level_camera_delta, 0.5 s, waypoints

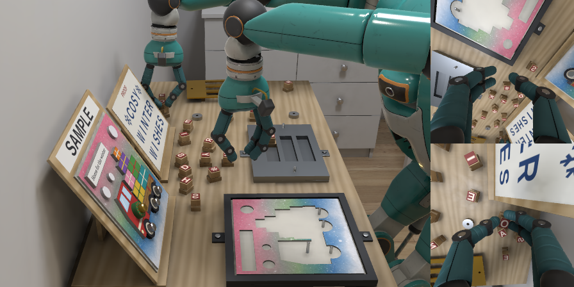R -128 497 1097, -5 99 -13, -99 -6 -9, 9, tips 0 -13 144, 12 10 145, -12 17 146. L 45 452 780, -1 100 1, -91 0 -41, 21, tips 0 20 146, 12 -18 146, -12 -19 147. Base. Camera 1408, 0 49 87, 100 1 0

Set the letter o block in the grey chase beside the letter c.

R600470500502480503491t500503499i500500500m500495498 L500500500500500500499t500499500i500500500m500499500 B500500500
